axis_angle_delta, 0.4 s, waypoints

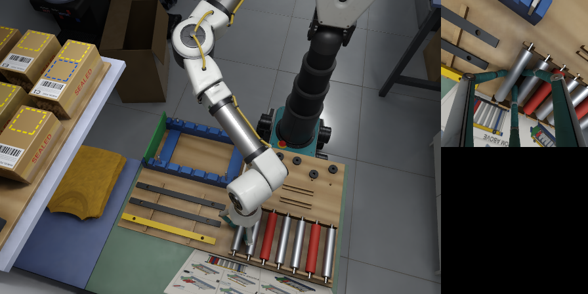R 656 -136 806, 0 0 -100, 1 100 0, 38, tips 0 -26 200, 21 12 200, -21 13 199. Base. Camera 921 -117 1765, -47 -14 -87, -26 96 -2

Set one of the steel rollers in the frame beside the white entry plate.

position: 0.0 0.0 0.2; rotation: 1.00 0.01 -0.01 0.6; gripper: 1.6; thumb: 0.0 1.0 -0.3; index: -1.0 -0.7 -0.4; middle: 0.9 -0.6 -0.3
base: 0.0 0.0 0.0
